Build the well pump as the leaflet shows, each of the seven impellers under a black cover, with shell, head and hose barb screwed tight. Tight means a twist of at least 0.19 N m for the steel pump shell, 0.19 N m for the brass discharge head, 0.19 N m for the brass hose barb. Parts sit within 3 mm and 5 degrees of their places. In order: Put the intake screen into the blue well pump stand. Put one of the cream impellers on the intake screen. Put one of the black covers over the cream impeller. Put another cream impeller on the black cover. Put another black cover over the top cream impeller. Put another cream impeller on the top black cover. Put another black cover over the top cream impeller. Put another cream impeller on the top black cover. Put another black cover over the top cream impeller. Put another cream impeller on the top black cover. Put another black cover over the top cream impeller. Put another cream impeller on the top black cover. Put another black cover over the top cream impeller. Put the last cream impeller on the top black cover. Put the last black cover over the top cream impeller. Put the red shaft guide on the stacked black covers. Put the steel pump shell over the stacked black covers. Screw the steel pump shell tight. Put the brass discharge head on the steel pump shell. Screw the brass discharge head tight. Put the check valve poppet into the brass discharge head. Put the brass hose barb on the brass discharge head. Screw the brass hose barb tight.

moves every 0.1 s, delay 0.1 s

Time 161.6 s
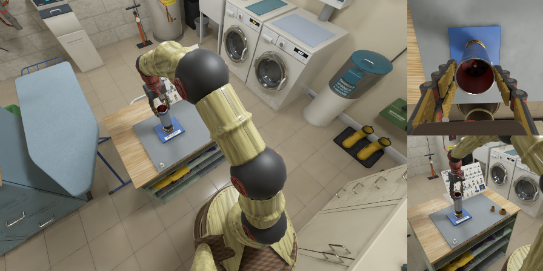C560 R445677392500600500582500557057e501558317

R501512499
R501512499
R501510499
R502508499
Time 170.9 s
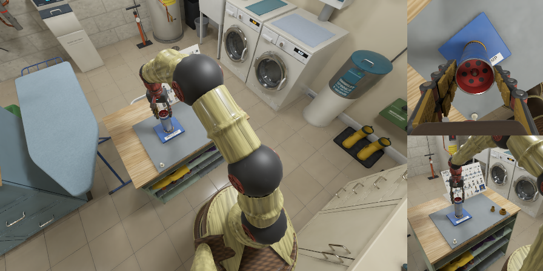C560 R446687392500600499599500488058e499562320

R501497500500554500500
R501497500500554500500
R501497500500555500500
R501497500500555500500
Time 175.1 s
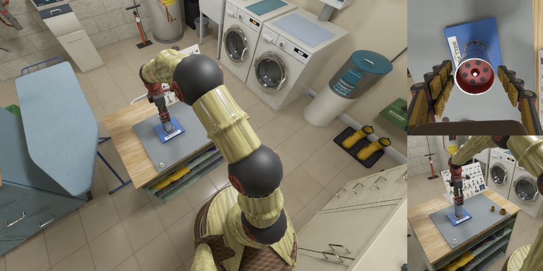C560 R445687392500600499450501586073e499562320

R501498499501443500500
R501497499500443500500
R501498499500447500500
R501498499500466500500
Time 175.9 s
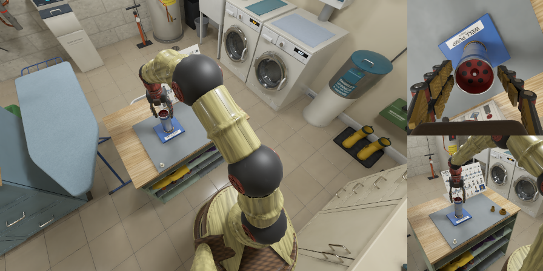C560 R445687392501600499400501491073e498562320

R501498499500500500500
hold
hold
hold
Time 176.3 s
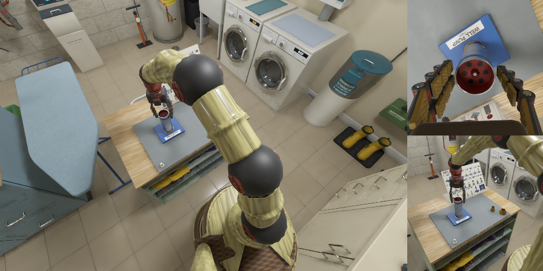C560 R445687392500600499400500492068e498562320

hold
hold
hold
hold
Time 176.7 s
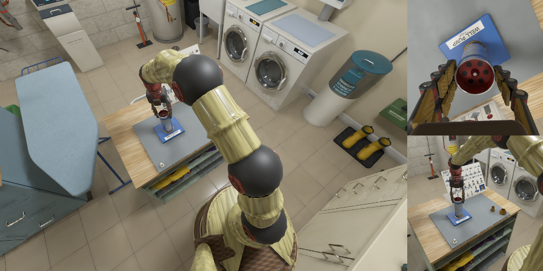C560 R445687392501600499400500492058e498562320

hold
hold
R501498499500522500500
R501498499500544501500
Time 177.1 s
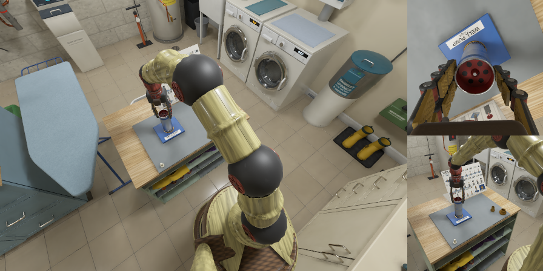C560 R445687392501600499400500492058e498562320

R501498499500554501500
R501498499500553500500
R501498499500554500500
R501498499500554500500
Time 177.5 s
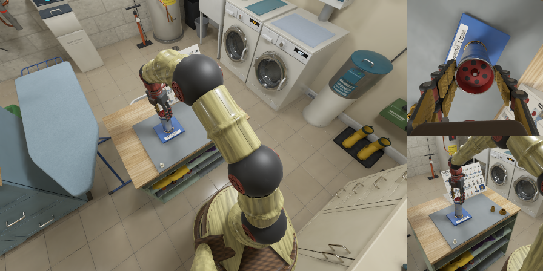C560 R445687392501600499418501557058e498562320

R501498499500554500500
R501498499500554500500
R501498499500554500500
R501498499500554501500
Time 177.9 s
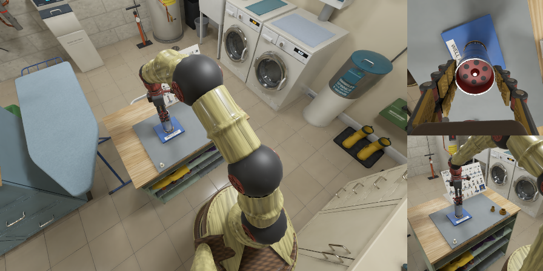C560 R445687392501600499482501598058e498562320

R501498499500554501500
R501498499500554500500
R501498499500554500500
R501497499500554500500
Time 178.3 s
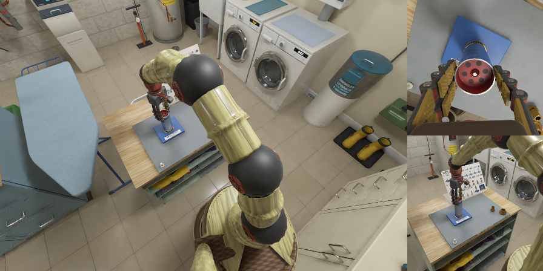C560 R445687392500600499557501582058e498562320

R501497499501555500500
R501497499501555500500
R501497499500554500500
R501497499500554500500
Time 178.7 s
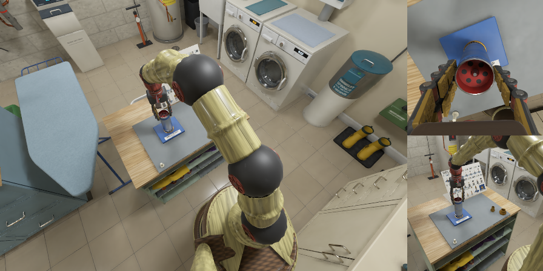C560 R445687392500600499598500517058e499562320

R501497499500554500500
R501497499500554500500
R501497499500554500500
R501497500500554500500
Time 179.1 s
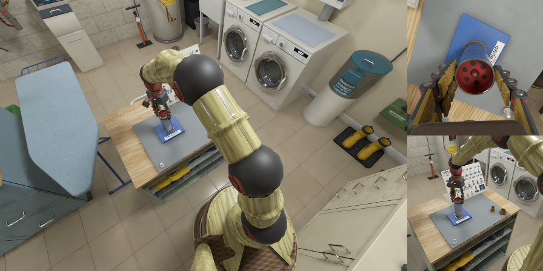C560 R446688392500600499582500443058e499562320

R501497500500554500500
R501497500500554500500
R501497500500554500500
R501497500500554500500
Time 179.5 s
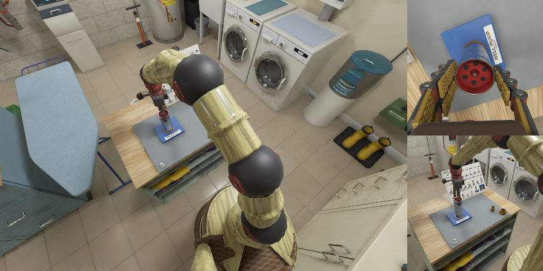C560 R446688392500600499518499402058e499562320

R501497500500554500500
R501497500500551500515
R501497500500533500500
hold
